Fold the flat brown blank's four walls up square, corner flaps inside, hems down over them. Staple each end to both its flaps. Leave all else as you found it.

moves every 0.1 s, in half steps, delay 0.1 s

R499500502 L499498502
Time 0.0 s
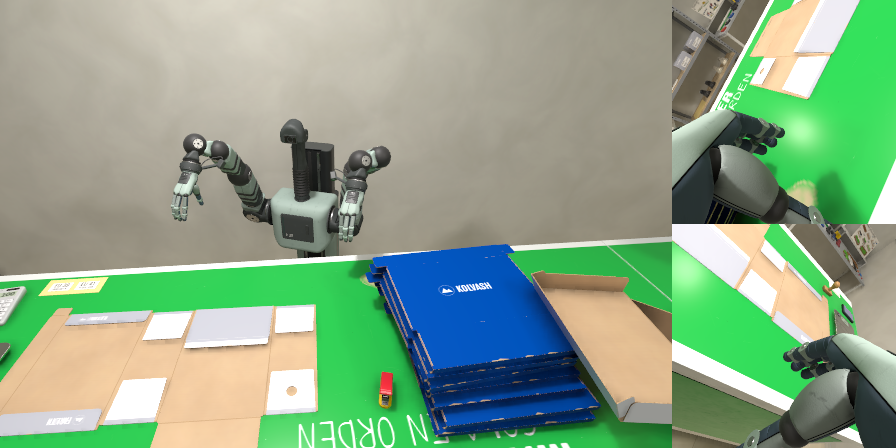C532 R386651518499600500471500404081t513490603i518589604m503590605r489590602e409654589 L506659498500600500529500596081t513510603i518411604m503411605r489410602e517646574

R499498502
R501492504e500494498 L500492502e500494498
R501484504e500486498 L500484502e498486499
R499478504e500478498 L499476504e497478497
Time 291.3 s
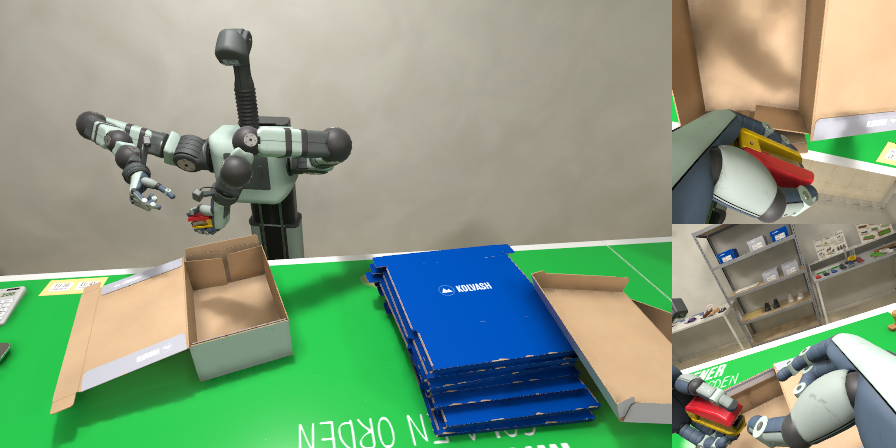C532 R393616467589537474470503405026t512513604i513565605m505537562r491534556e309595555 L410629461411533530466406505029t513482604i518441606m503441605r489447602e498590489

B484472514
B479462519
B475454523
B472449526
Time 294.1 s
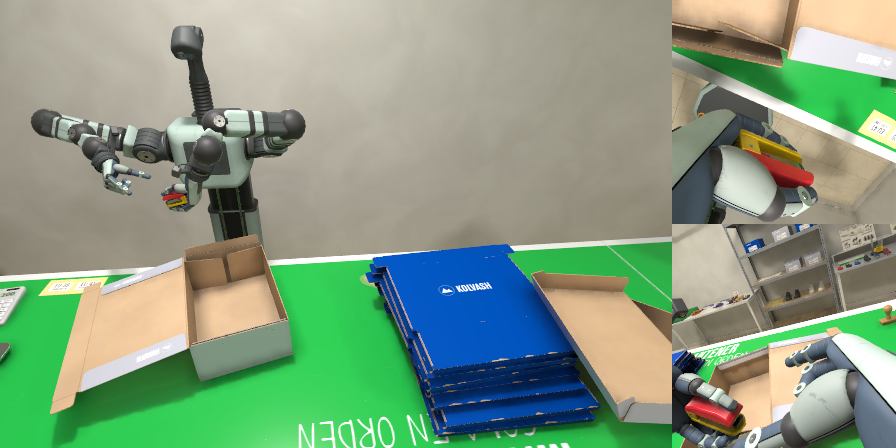C532 R366616492592537489487503401058t513492604i513588604m505537562r491534556e268595564 L384629489407533515466406499029t512482605i517442605m503441605r489447602e467590530

hold
R516508497495496514500t500506501i500499500 L518504503488506494500
R530518489491494526500t500509500i500495502 L534508501476512487500
R539522487489492530500t500511495i500492500 L542508500473514483500
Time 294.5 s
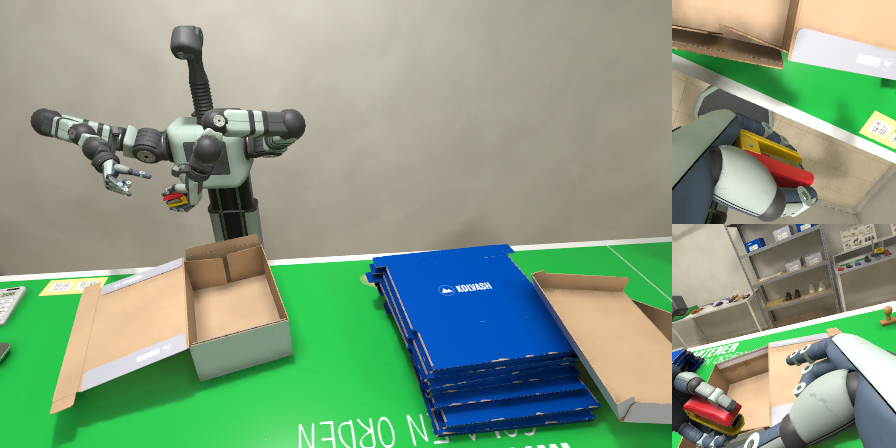C532 R366617492591541490488501401059t512491603i513588604m505537562r491534556e270593563 L385630489408536515464407503029t512482605i517442605m503441605r489447602e467589531

R541524488489490532500t500512490i500490496 L542508502473514483500
R537524485491488530500t501511488i500490491 L538508501475514483500
R537524485491488530500t500506493i500491488 L536510501475516481500t502490498
R535524487489488530500t500504495i500494492 L536510501475516481500
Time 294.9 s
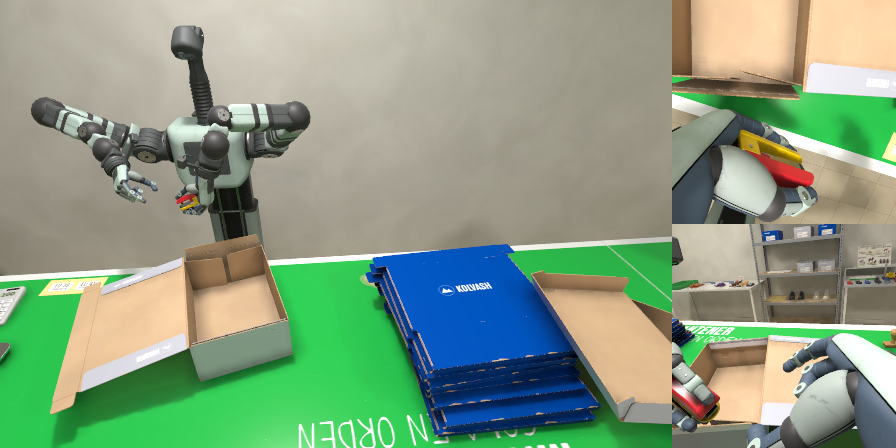C532 R375624487578562493498491400035t513508594i513574599m505537562r491534556e282582553 L395632488416552516454416529029t512482605i517442605m503441605r489447602e471584536

R537524487489486528500i500497495 L536508501477516481500
R539524487491484528500t500501500i500501500 L538508501477518479500
R537524485491484528500t500504499i500496498m500500499r500500499 L538508501477518479500
R537526485491482526500t500501500i500498499m500500501r501500500 L536510501479516479500
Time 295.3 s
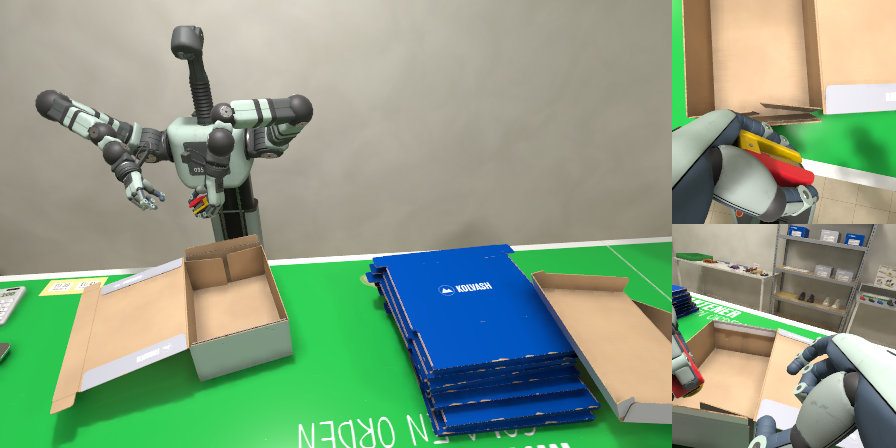C532 R381630484565576495510485402030t513510591i513569592m505537562r491534556e291577548 L403635488426565517448429547028t513482605i517442605m503441605r489447602e472581539

R539526487491480524500t500503499m500499500r500500499 L536510501481518479500
R537528485491480524500t500499500m500500501r500500501 L536510499481518477500
R537528485491480524500 L536510501481518477500
R539528485491478524500 L534508501483518477500
